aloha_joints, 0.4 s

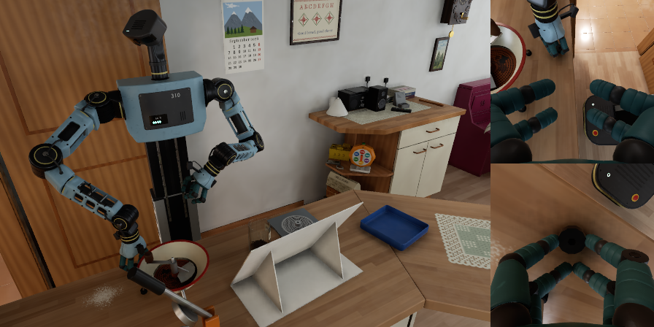R joints 62 49 -107 95 64 -56 -66, 398 -231 918, -1 0 -100, -54 84 1, 26, tips 19 -21 131, 19 21 131, -19 8 127, -19 -8 127. L joints 7 27 -34 123 -120 75 -133, 338 -20 1111, -1 -74 -67, -100 1 -1, 32, tips 19 24 109, 19 -24 109, -19 -24 109, -19 24 109. Torso joints 934. Base. Camera 1368 -198 1765, -83 34 -45, 40 92 -4
[0.114, 0.467, -0.600, 2.152, -2.087, 1.310, -2.328, 0.29, 0.019, 0.024, 0.109, 0.019, -0.024, 0.109, -0.019, -0.024, 0.109, -0.019, 0.024, 0.109, 1.081, 0.847, -1.864, 1.658, 1.122, -0.973, -1.145, 0.23, 0.019, -0.021, 0.131, 0.019, 0.021, 0.131, -0.019, 0.008, 0.127, -0.019, -0.008, 0.127, 0.934, 0.000, 0.000, 0.000]

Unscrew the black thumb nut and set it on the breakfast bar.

[0.114, 0.467, -0.600, 2.152, -2.087, 1.310, -2.329, 0.29, 0.019, 0.025, 0.109, 0.019, -0.024, 0.109, -0.019, -0.024, 0.109, -0.019, 0.024, 0.109, 1.080, 0.846, -1.864, 1.656, 1.119, -0.970, -1.145, 0.37, 0.019, -0.028, 0.131, 0.019, 0.029, 0.131, -0.019, 0.024, 0.130, -0.019, -0.023, 0.130, 0.934, 0.000, 0.000, 0.000]
